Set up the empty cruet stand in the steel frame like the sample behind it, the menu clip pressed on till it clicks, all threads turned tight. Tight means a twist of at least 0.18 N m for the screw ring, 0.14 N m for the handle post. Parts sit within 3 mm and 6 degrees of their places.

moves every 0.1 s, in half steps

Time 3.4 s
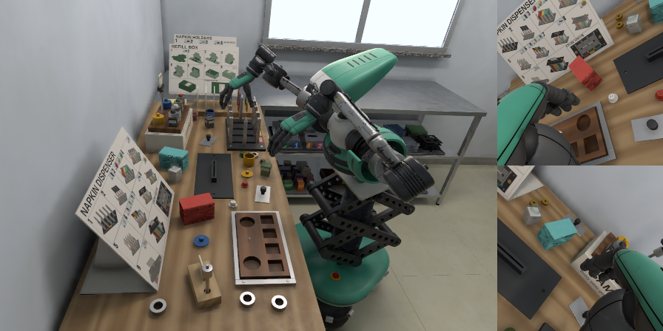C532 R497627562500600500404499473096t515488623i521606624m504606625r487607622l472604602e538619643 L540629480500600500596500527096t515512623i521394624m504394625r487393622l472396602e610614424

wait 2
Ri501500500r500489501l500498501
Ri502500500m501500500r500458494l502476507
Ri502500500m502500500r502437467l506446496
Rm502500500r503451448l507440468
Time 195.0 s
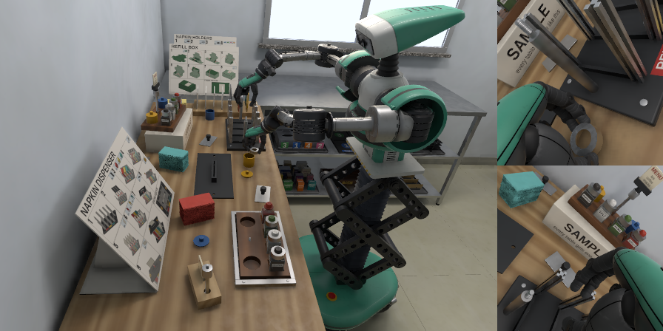C532 R505635591499600500400499493030t515524624i524569626m506569625r490540566l478539559e596593647 L517677561500600499586500448031t515477624i524431625m506431625r490459560l479461555e551600468

L506412443500450500500r500499497l500499498e498448468
L510432410500442498500e501458447
L511456389500438498500e504472439
L510472384498434498500r499499498l500499498e506482443
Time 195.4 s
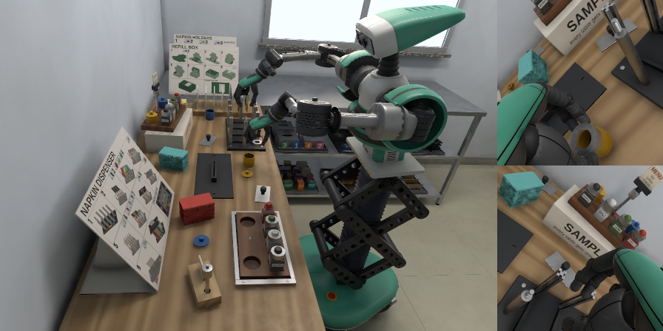C532 R505635591499600499400499493030t515524624i524569626m506569625r490540566l478539559e596593647 L519660545500600501599500488031t515477624i524431626m506431625r490459557l479460553e551591458

L511482386498432498500e507490449
L511486387498430498500e509494450
L511490387498430498500e510498454
L511492387498428498500e512502454
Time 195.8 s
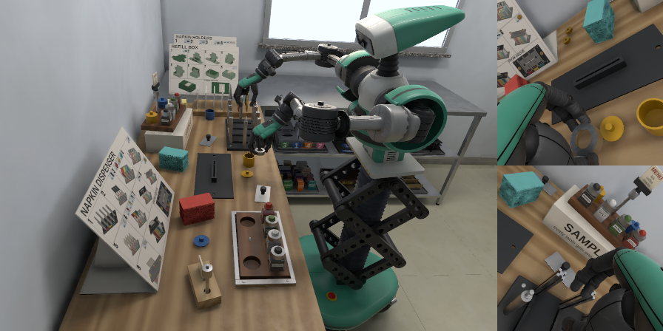C532 R505635591499600499400499493030t515524624i524569626m506569625r490540566l478539559e596593647 L521657522500600501593500536031t515477624i524431626m506431625r490458556l478459551e553590447

L511496387498428498500e514506454
L511494387498428498500e516492455
L513496387498430498500e519466459
L513496385498430498500e523448459
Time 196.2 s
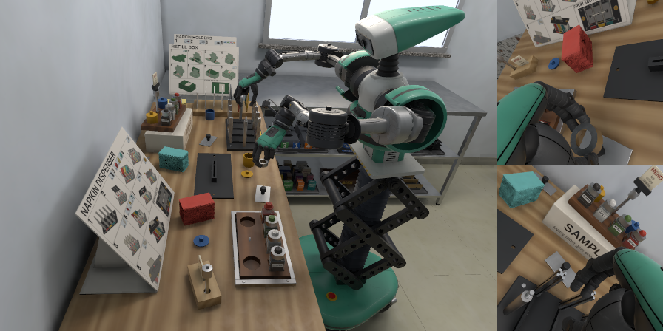C532 R505635591499600500400499493030t515524624i524569626m506569625r490540566l478539559e596593647 L523656499500600501565500576031t515477624i524431626m506431625r490458556l478459551e556588438

L510496384498430498500e528452454
L512498379498432498500e533460449
L513498373500436498500e541474442
L513500373500440498500e546490435
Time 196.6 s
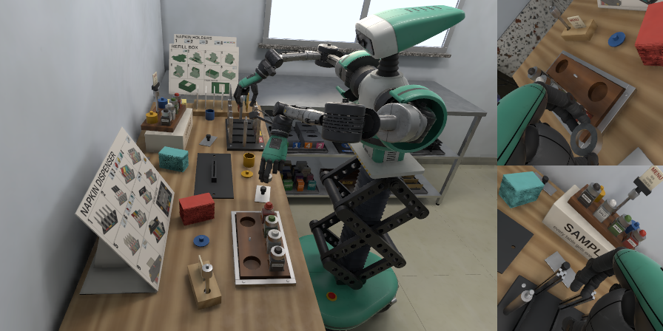C532 R505636591499600499400499493030t515524624i524569626m506569625r490540566l478539559e596593647 L526655475500600500523500597031t515477624i524431626m506431625r490458556l478459551e563579427

L512504381500448498500e548506435
L510510396498458498500e543510446
L509520432498472498500e526510468
L504526469498486498500
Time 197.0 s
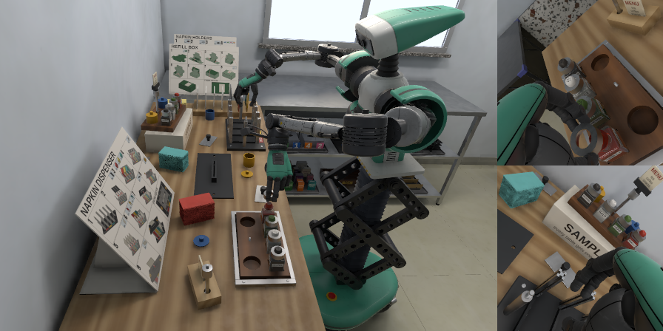C532 R505635591499600500400499493030t515524624i524569626m506569625r490540566l478539559e596593647 L528657454500600500493500600031t515477624i524431626m506431625r490458556l478459551e571581416

L501522492500494498500
L500508500500498500500
hold
hold
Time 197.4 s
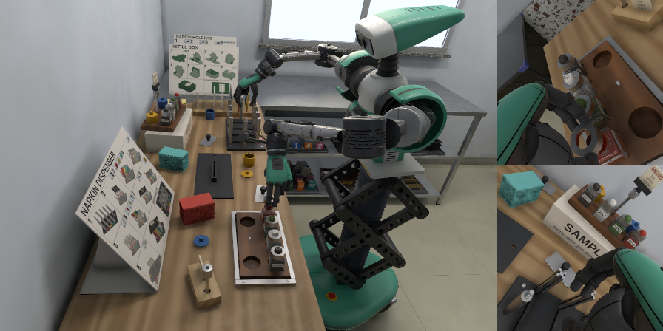C532 R505635591499600500400499493030t515524624i524569626m506569625r490540566l478539559e596593647 L528660453501600500490500600031t515477624i524431626m506431625r490458556l478459551e571582416

hold
L500500500499500504500
L500504500497500506500
L502508500
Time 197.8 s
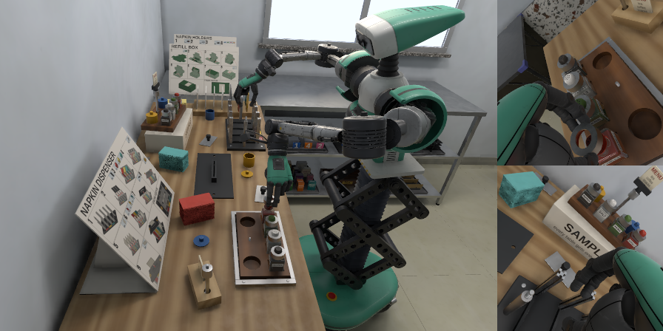C532 R505635591499600500400499493030t515524624i524569626m506569625r490540566l478539559e596593647 L528660453498600499490501600031t515477624i524431626m506431625r490458556l478459551e571582416

L502510500498500502500
L500512500
L500512500
L500510500
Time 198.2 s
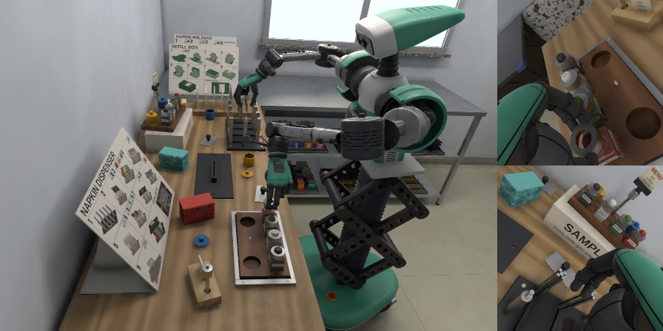C532 R505635591499600500400499493030t515524624i524569626m506569625r490540566l478539559e596593647 L528662453498600498490502600031t515477624i524431626m506431625r490458556l478459551e571583416

L500510500
L500512500
L500512500
L500510500
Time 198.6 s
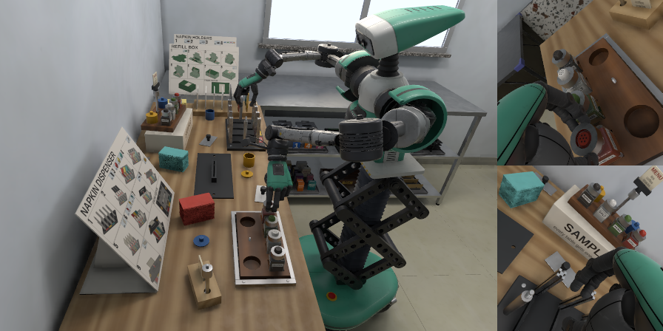C532 R505635591499600500400499493030t515524624i524569626m506569625r490540566l478539559e596593647 L528665453497600498491502600031t515477624i524431626m506431625r490458556l478459551e570584416

L500506500
hold
hold
L500500498500544500500
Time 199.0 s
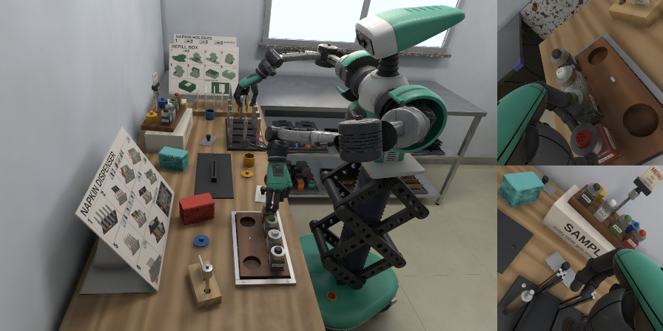C532 R505635591499600500400499493030t515524624i524569626m506569625r490540566l478539559e596593647 L528666453497600498490502600031t515477624i524431626m506431625r490458556l478459551e570585416

L500502498500588500500e541482462
L502502500500610502500
L502502500502610502500e589522429
L500502502502610500500e609546423
